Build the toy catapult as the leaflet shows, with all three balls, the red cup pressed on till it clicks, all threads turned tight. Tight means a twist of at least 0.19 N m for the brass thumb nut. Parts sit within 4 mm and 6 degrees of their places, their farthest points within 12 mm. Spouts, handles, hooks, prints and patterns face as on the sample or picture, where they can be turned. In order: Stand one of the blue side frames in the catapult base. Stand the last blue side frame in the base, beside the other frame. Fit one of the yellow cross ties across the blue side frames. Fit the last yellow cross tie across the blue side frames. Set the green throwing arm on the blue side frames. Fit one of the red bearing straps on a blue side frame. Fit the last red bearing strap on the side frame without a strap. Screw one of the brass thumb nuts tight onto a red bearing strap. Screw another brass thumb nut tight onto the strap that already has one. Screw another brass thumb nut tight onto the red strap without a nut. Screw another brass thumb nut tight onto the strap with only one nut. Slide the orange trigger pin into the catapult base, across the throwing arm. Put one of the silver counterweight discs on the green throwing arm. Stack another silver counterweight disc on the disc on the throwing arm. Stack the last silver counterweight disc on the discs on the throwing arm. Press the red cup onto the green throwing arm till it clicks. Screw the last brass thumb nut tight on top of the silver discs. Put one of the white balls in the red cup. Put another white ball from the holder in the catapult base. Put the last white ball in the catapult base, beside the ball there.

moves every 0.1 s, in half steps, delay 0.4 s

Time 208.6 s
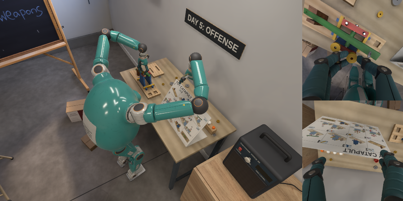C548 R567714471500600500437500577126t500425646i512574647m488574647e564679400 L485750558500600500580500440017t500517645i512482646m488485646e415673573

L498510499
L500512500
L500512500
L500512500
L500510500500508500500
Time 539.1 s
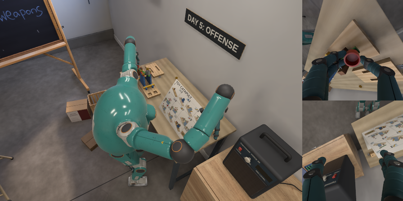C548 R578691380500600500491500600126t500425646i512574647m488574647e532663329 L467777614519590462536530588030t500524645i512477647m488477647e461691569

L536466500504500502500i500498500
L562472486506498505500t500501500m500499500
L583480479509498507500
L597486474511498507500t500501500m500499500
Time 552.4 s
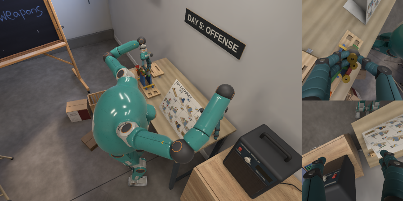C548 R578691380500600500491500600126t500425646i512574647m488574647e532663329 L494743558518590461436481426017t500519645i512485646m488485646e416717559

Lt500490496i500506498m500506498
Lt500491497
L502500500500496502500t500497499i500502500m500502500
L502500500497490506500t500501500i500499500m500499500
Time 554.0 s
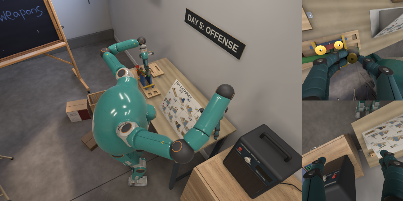C548 R578692380500600500491500600126t500425646i512574647m488574647e532663330 L494743558518592465526461412025t500521645i512480647m488479647e413705558

L500502502477394544500e504500502
L500502502477392546500e502500502
L500500502477392546500e500500500
L500500502479392546500e500502500
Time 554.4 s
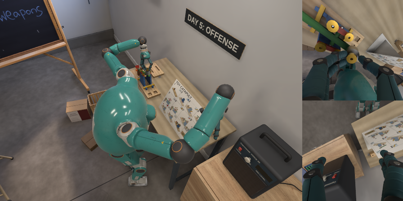C548 R578691380500600500491500600126t500425646i512574647m488574647e532663329 L495743558516592463589470464026t500522645i512479647m488479647e415707559

L498502502479394544500e496498498
L498500502479396542500e496498498
L498502502479398544500e494496497
L498502502479398544500e496502498
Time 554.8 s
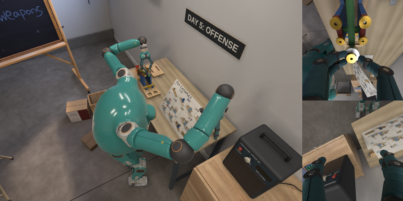C548 R578692380500600500491500600126t500425646i512574647m488574647e532663329 L494743559516590460590503544026t500522645i512479647m488479647e415706559

L498500500479398544500e492496495
L498500500479398542500e492502495
L498500500479398542500e491498493
L498500498479398542500e492502495
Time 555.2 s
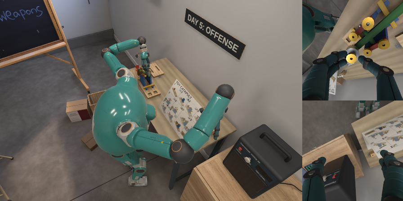C548 R578691380500600500491500600126t500425646i512574647m488574647e532663329 L494743559518590460528535589026t500522645i512479647m488479647e414706559

L498500498477398542500
L498498498477398542500e492496495
L496500498479404542500
L500500500487440525500
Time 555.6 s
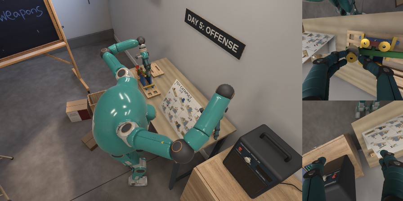C548 R578692380500600500491500600126t500425646i512574647m488574647e532663329 L494744559520590460449544574026t500522645i512479647m488479647e413706558

L500500500495478510500
L500500500
hold
L500500500502502498500t500496500i500504500m500504500e500510500
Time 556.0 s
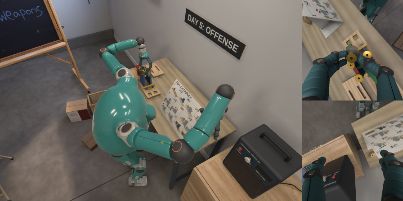C548 R578692380500600500491500600126t500425646i512574647m488574647e532663329 L493743559522590462405529513026t500522645i512479647m488479647e411704556

L500500498502508496500t500497499i500502499m500502499e504526502
L498500498503522492500t500494498i500505498m500505498e506540505
L500502500511554477500t500492497i500507498m500507498
L502502502518586464500
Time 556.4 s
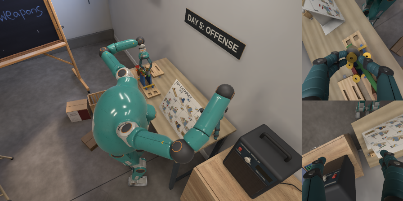C548 R578691380500600500491500600126t500425646i512574647m488574647e532663329 L493743559522590462404527509026t500522645i512479647m488479647e411703556

L502502502521600458500t500493498e513530507
L502502502521600458500t500495499i500505499m500504499
L502502502521602458500
L502500500523604456500e517516508
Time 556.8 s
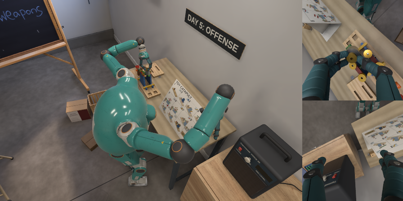C548 R578691380500600500491500600126t500425646i512574647m488574647e532663329 L493743558522589461415537538018t500518644i512482646m488483646e412710557

L502500500523606454500t500494498i500506498m500505498e508492505
L502502500523604456500t500495499i500505499m500504499e500482502
L502502500521606456500t500495498e508492505
L502500498521606456500t500494498i500506498m500506498e508494505
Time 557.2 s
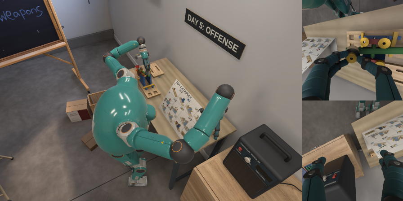C548 R578691380500600500491500600126t500425646i512574647m488574647e532663329 L494743559519589459480544587018t500518645i512482646m488483646e416717559

L502500498521604456500t500493497e502488502
L502500498523604456500t500495498i500505498m500505498e498494500
L502500498523606454500e500500500
L500500498521606454500t500494498i500505499e502506500
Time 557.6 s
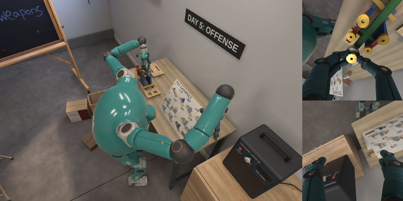C548 R578692380500600500491500600126t500425646i512574647m488574647e532663329 L494743559517590459560523576018t500517645i512482646m488483646e417716560

L500500500521604456500t500492497i500506498m500506498e494498497
L500500498521604456500t500495498i500504499m500504499e496506498
L498500498521606456500t500494498i500505499m500505499e496504498
L498500500521606454500t500493498e498512498
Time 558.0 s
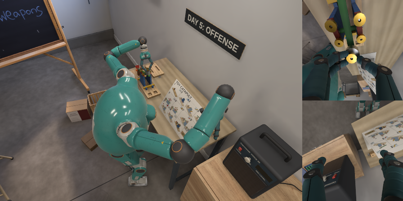C548 R578691380500600500491500600126t500425646i512574647m488574647e532663329 L495743558516591462599487510017t500518645i512483646m488483646e417714560

L498500500521604454500t500495498i500504499m500504499e494506495
L498502500523606454500m500503499e496514496
L498502500523604456500e496512496
L498500500521606456500t500493498i500505499m500504499e500514498
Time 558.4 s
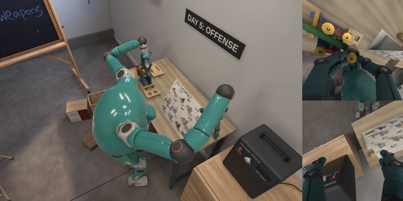C548 R578691380500600500491500600126t500425646i512574647m488574647e532663329 L494743558516592464568463437017t500518645i512483646m488484646e417715560

L498502500521604456500e494508495
L500502500521602456500e494512495
L498502502521602458500
L500502502521602458500e514536501
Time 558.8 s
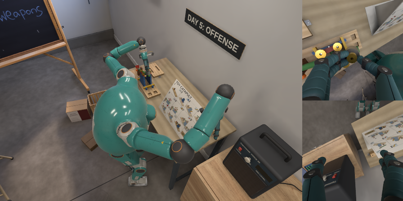C548 R578691380500600500491500600126t500425646i512574647m488574647e532663329 L494743558519592465490466406018t500518645i512483646m488484646e416717559

L500502502515572471500t500495498i500504498m500503499
L500502500507530489500
hold
L500500500t500494498i500505499m500504499
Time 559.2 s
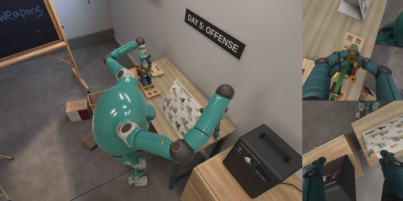C548 R578692380500600500491500600126t500425646i512574647m488574647e532663329 L494743558521591464421494439017t500518645i512483646m488484646e416721558

Li500505499
L500500500498496500500t500498499i500502499m500502499
L500500500498490504500t500501500i500499500m500499500e492480499
L500500500492464515500t500502500i500498500m500498500e482454498
L500498500487432529500i500498500m500498500
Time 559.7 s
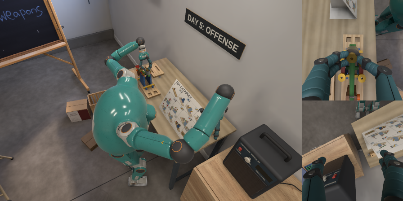C548 R578691380500600500491500600126t500425646i512574647m488574647e532663329 L494743558521591464409505458018t500518645i512483646m488484646e417724558

L502498498482412536500
L502498498480404540500
L502498500479400542500m500499500
L502498500479396544500
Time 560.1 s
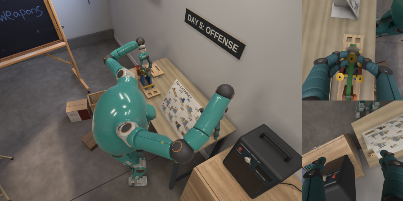C548 R578691380500600500491500600126t500425646i512574647m488574647e532663329 L494743558521591464415499447020t500520645i512482646m488482646e415720558

L502500500479394544500t500501500m500499500
L504500500479394544500e504486502
L504500500477394544500i500499500m500499500e508502505
L502500502477396544500e508508505
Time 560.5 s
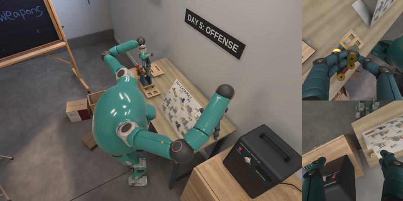C548 R578691380500600500491500600126t500425646i512574647m488574647e532663329 L494743558519592465472471408022t500520645i512481646m488481646e414711558

L502500502479394544500e504502502
L502502502479396544500t500501501e506498503
L500500502479396544500e504502502
L500500502479394546500e502498502
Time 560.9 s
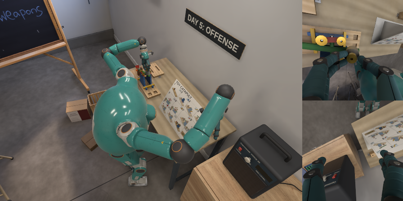C548 R578692380500600500491500600126t500425646i512574647m488574647e532663329 L494743558517592464554461426024t500521645i512480646m488480646e414707559

L500502504479394544500e500502500
L500502504477396544500m500499501e500500500
L498502502477394544500e496504498
L498500500479394544500e496504498
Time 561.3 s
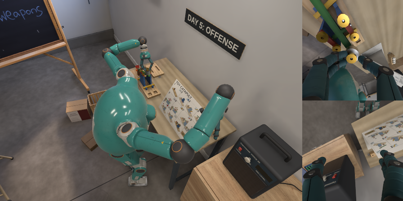C548 R578691380500600500491500600126t500425646i512574647m488574647e532663329 L495743558516591462598481494025t500522646i512480646m488480646e415707559

L498502500479394546500e494500497
L498500502479396544500e492498495
L498502502479396544500e492496495
L498502500479398542500e492504495
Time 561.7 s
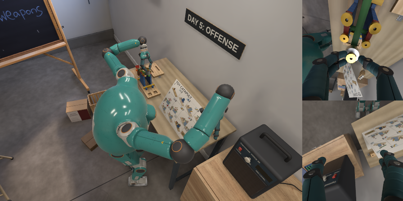C548 R578691380500600500491500600126t500425646i512574647m488574647e532663329 L495743559517590460573516567026t500522646i512480646m488479647e415707559

L498498498479400542500e490498495
L496500498477400542500e494502495
L498500498479400542500
L498500500479400542500e491482493
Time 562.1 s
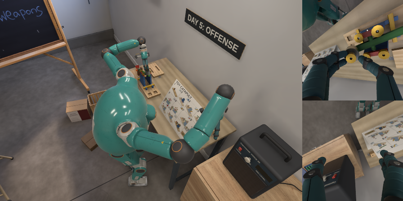C548 R578692380499600500491500600126t500425646i512574647m488574647e532663329 L494744559519590460496542591026t500522646i512479646m488479647e414707558

L498498498482410538500e496496498
L500500498489446523500
hold
hold
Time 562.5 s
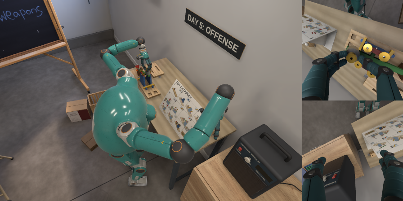C548 R578692380500600500491500600126t500425646i512574647m488574647e532663329 L494744559521589461425541552026t500522646i512479646m488479647e412706557

hold
L498498500500508496500t500495500i500504501m500505500
L498500500503522490500
L500502500511554477500t500498499i500499500m500502499
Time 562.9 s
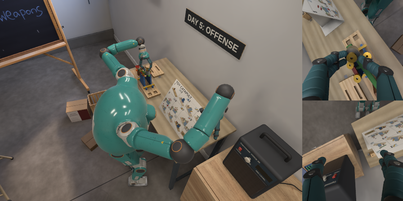C548 R578691380500600500491500600126t500425646i512574647m488574647e532663329 L493744558521590462405528513026t500522646i512479646m488479647e411705557

L500504500518586464500t500496499i500502499m500503499
L502502502521600458500t500499499i500503499
L502500502521604456500t500497499i500504499m500503499
L502500500523606456500t500493498i500506498m500506498
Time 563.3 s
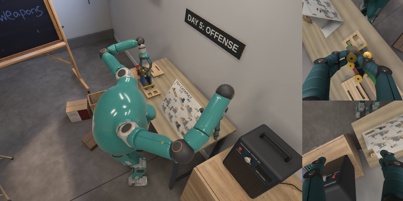C548 R578691380500600500491500600126t500425646i512574647m488574647e532663329 L493743558522590461407531520020t500519646i512481647m488481647e411706557

L502500500523606456500i500507498e515514508
L502500500521606456500e506488505
L502500500521606456500e506492505
L502500498521604456500e502492502
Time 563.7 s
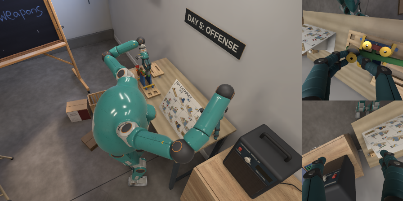C548 R578691380500600500491500600126t500425646i512574647m488574647e532663329 L494744559520589460454545577019t500518645i512481647m488483646e415715558

L502500500521604456500t500493497i500507498m500506498e500486502
L502500498523604456500i500506498m500505498e504494502
L502500498523604456500i500507498m500506498e498494500
L500500498521606454500t500494498i500506499m500505499e502504500
